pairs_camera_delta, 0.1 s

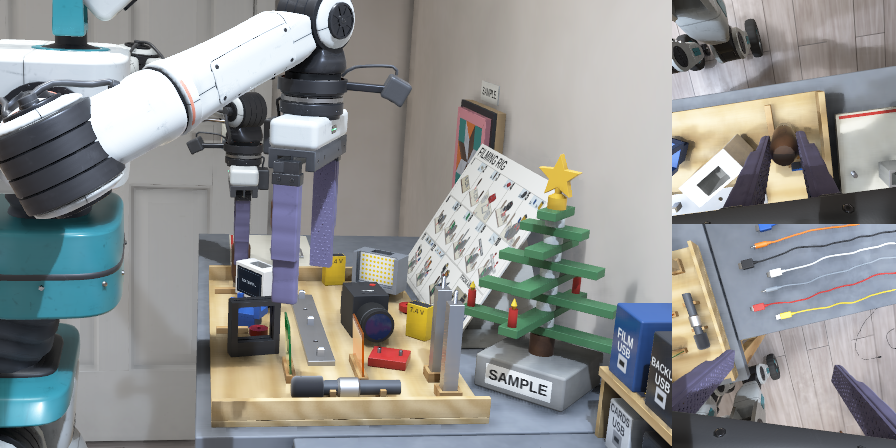R -33 50 986, -5 97 24, -24 22 -95, 128. L -170 55 1690, -5 97 23, -13 -24 96, 33. Base. Camera 535, 5 -97 -24

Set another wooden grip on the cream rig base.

R: position x=+0 y=+0 z=+0 | L: position x=+4 y=-31 z=-5 rotation rx=+0.2 ry=-2.6 rz=-0.8 grip=-15 | base forward=+0 left=+0 turn_left=+0.0
